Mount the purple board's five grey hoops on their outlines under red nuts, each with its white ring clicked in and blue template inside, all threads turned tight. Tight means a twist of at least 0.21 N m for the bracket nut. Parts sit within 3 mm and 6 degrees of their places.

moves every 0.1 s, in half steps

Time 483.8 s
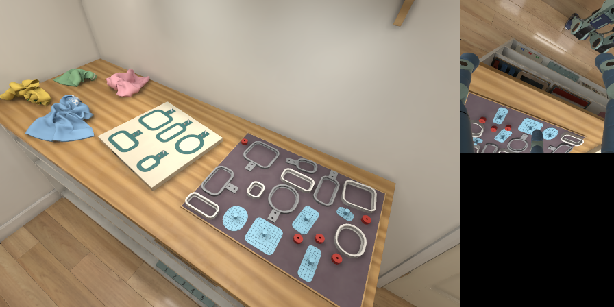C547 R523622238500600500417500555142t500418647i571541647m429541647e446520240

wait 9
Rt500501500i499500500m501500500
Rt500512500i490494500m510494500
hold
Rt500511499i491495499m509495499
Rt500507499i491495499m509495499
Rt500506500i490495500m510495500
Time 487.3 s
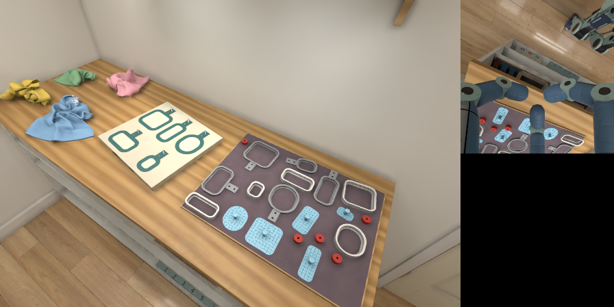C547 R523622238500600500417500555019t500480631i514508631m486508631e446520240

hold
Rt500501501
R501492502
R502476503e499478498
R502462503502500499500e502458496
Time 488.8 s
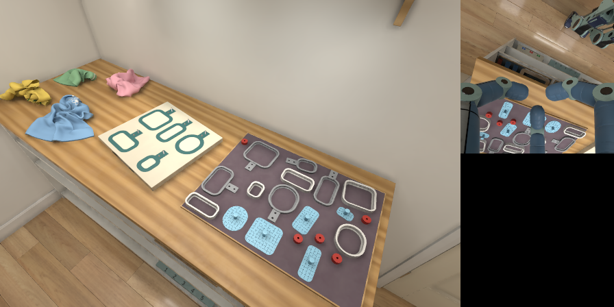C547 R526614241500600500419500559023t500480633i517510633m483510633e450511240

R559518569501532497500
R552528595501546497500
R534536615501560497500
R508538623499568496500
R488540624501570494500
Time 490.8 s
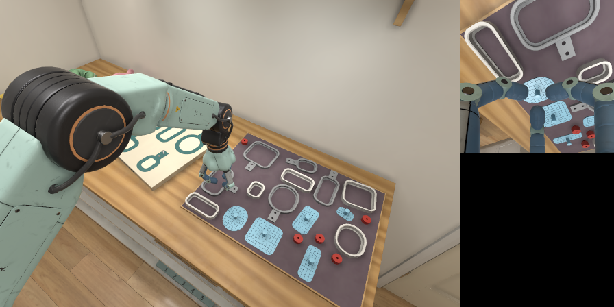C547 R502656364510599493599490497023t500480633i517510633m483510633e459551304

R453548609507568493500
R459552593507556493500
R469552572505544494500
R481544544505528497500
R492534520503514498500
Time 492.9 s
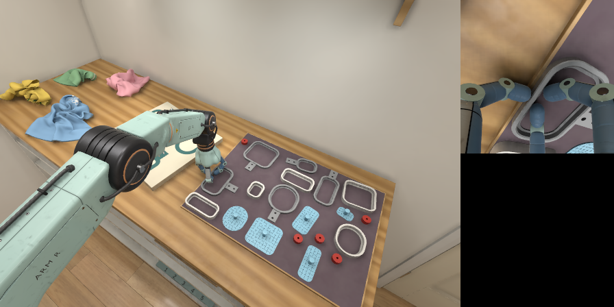C547 R493681388512599493585486448016t500483632i514508633m486508633e455585319

Rt500504501i495497500m505497500
Rt500499500i495497500m505497500
hold
Ri495496499m505496499
Ri495496499m505496499
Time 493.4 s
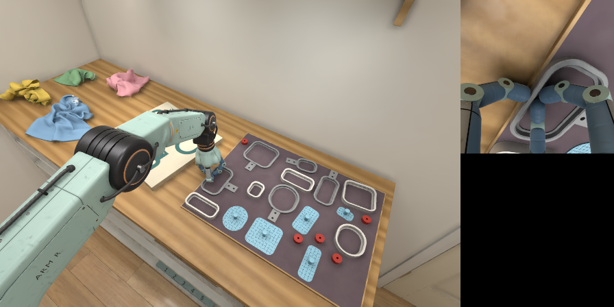C547 R493681387512599493585486448010t500482632i509506634m491506634e455585319

Ri495496499m505496499
Rt500503499i496497496m504497496
Rt500510494i487492488m513492488
Rt500517489i480488479m520488479
Rt500518488i478486476m522486476
Rt500519488
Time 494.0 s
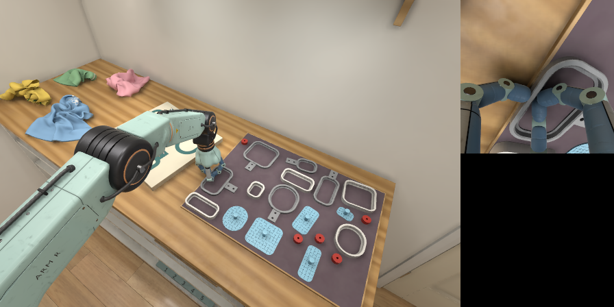C547 R493682387512599493585486448004t500484631i505505632m495505632e455585319

hold
Ri479486477
hold
R500500500
R500486500
R500468500
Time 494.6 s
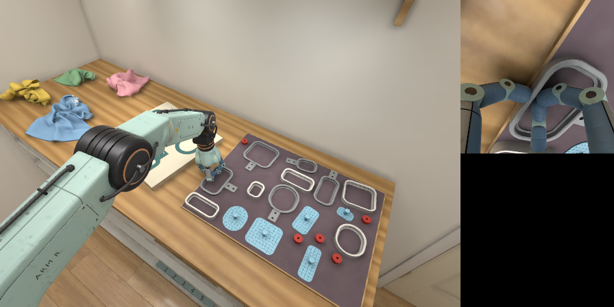C547 R493680387512599492584486448004t500484631i505505632m495505632e455584319

R500444500
R501430502
R501438502
R500458500t500514492i480486478m520486478
R500478500t500514492i479485477m520485477
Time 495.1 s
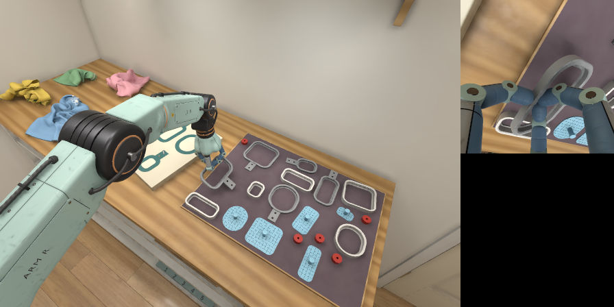C547 R493666387512599493585486448003t500487629i505506633m495506633e454575317

Ri479485476
Rt500514491
Rm521485476
B501500500
B509502501
B523505504
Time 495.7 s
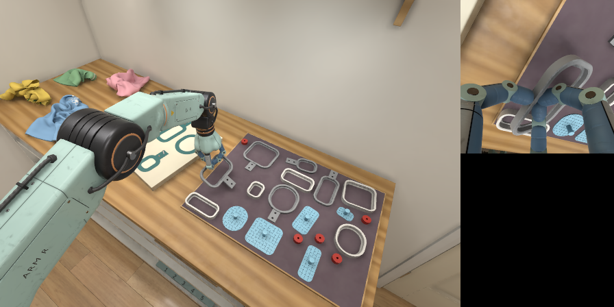C547 R494664388512599493585486448002t500487629i505505633m495505633e454574318

B537509506
B548511508
B552512508
B550512508
B542510507
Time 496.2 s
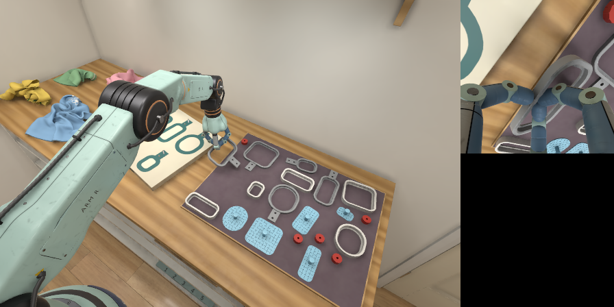C547 R499665415512599493586486451002t500487629i505505633m495505633e461574343

B529507505
B513503502
hold
hold
hold
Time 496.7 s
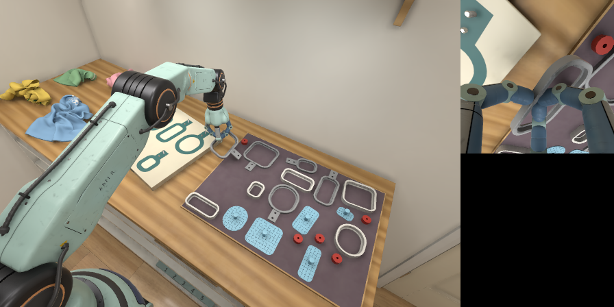C547 R499665422512599493586486452002t500487629i505505633m495505633e463574351

hold
hold
hold
hold
R490486500500496500500
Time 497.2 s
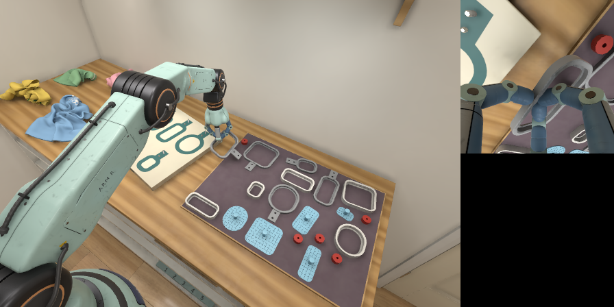C547 R499665422512599493586486452002t500487629i505505633m495505633e463574351

R474474501500490500500
R440474500501480502500
R408480500499468503500
R386486500499458503500
R375494500499454503500
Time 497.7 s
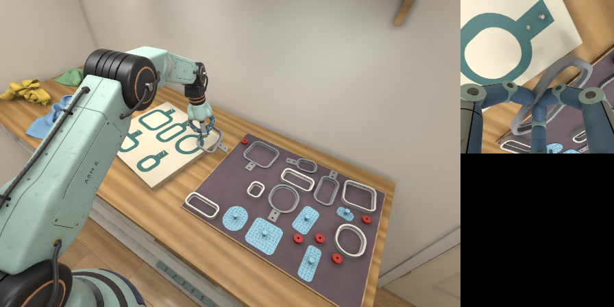C547 R481659423512599496596487474002t500487629i505505633m495505633e453561349

R367498500501452504500
R366498499501452504500
R368498498501452502500
R369500499501452502500
R369500499501454502500
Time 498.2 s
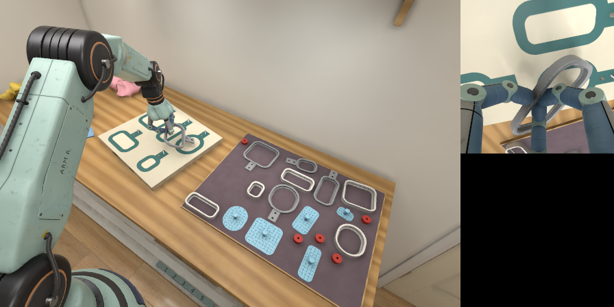C547 R444659423511599503598489519002t500487629i505505633m495505633e435553348

R367500500500454500500
R369498499502452499500
R370500501502452499500
R369504499502452499500
R374514499502454499500
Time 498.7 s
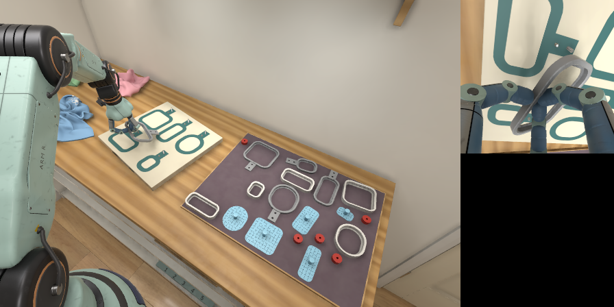C547 R408659424510599509579487560002t500487629i505505633m495505633e417552347

R398532499502464499500
R427546499502474499500
R461544500500486500500
R487534502501494502500
R498520501i481486477m521486477
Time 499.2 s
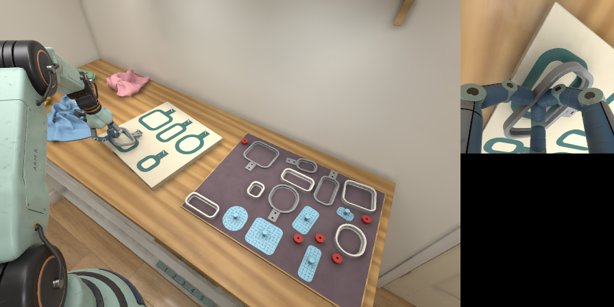C547 R390669424510599512564485575002t500487630i504505633m494505633e408560349

Rt500513492i482486479m520487479
Rt500511493i484488482m518489482
Rt500509495i487489486m515490486
Rt500506497i490491489m512492489
R500504500507494496500t500504499i494493493m508494493
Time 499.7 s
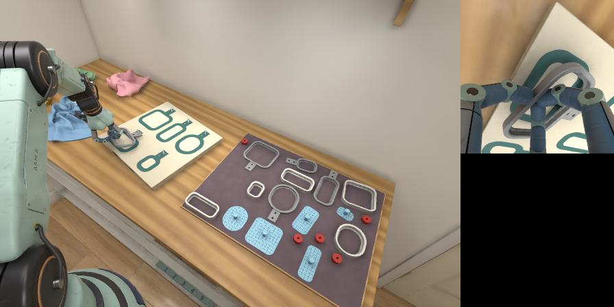C547 R391670424510599513564484575003t500486630i504505633m494505633e408560349

R502506499517488489500t500501500i497495496m505496496
R501506497522482483500i498496496m504496496
R499506496524480482500
R498506497520482484500
R499504498514488488500
